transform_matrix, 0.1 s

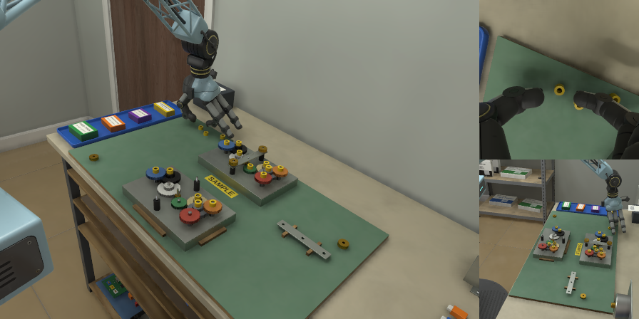R 897 261 37, 11 3 -99, 16 -99 -1, 38, tips 0 -32 158, 30 125 157, 0 30 160, -30 125 157. Camera 47 -420 596, 72 44 -54, 57 -82 10
matrix: 0.980 0.163 0.110 0.897 0.161 -0.987 0.026 0.261 0.113 -0.007 -0.994 0.037; gripper: 0.038; thumb: 0.000 -0.032 0.158; index: 0.030 0.125 0.157; middle: 0.000 0.030 0.160; ring: -0.030 0.125 0.157

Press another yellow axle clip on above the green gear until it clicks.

matrix: 0.980 0.163 0.111 0.896 0.162 -0.987 0.026 0.260 0.113 -0.007 -0.994 0.031; gripper: 0.022; thumb: 0.000 -0.022 0.158; middle: 0.000 0.021 0.160; ring: -0.030 0.125 0.156
